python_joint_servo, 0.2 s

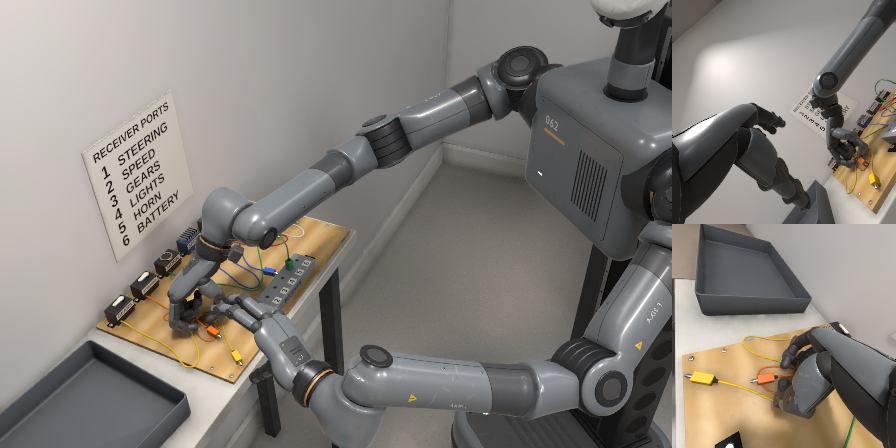R joints 63 27 -47 53 52 -59 44, 783 -130 6, -8 27 -96, 99 -11 -12, 4, tips 17 32 108, 25 62 109, 6 44 75, -13 40 67. L joints 43 24 -6 72 108 -53 -83, 741 67 151, 54 -68 -50, -3 58 -82, 96, tips 17 13 122, 29 -106 123, 6 -107 125, -18 -107 121. Torso joints 572. Camera 842 789 929, -26 -74 -62, -93 37 -5
right.servo_j([1.096, 0.472, -0.813, 0.920, 0.901, -1.034, 0.775])
right.gripper.move(0.004)
right.move_thumb(0.017, 0.032, 0.108)
right.move_index(0.025, 0.062, 0.109)
right.move_middle(0.006, 0.044, 0.075)
right.move_ring(-0.013, 0.040, 0.067)
left.servo_j([0.748, 0.420, -0.100, 1.259, 1.886, -0.929, -1.448])
left.gripper.move(0.096)
left.move_thumb(0.017, 0.013, 0.122)
left.move_index(0.029, -0.106, 0.123)
left.move_middle(0.006, -0.107, 0.125)
left.move_ring(-0.018, -0.107, 0.121)
torso.move(0.572)

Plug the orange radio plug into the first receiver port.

right.servo_j([1.083, 0.467, -0.810, 0.925, 0.890, -1.028, 0.807])
right.gripper.move(0.005)
right.move_thumb(0.018, 0.031, 0.108)
right.move_index(0.025, 0.061, 0.109)
left.servo_j([0.748, 0.420, -0.100, 1.258, 1.886, -0.929, -1.449])
